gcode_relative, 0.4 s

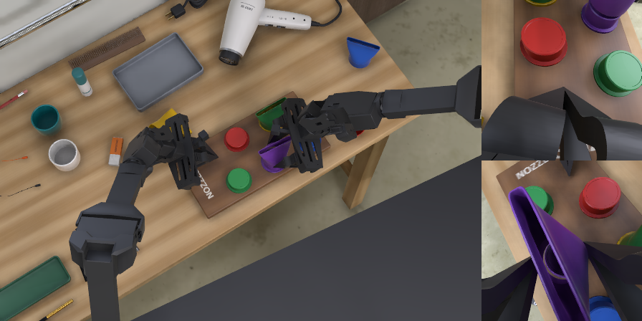R 359 9 55, 11 50 -86, 98 -20 1, 48. L 419 129 26, -13 -57 -81, -97 23 -1, 0. Camera -127 276 1596, 31 -12 -94, -43 -90 -3

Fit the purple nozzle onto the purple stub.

T1 G91 G1 X0.5 Y1.8 Z-7.7 A0.1 B-0.2 C0.2 S38.2
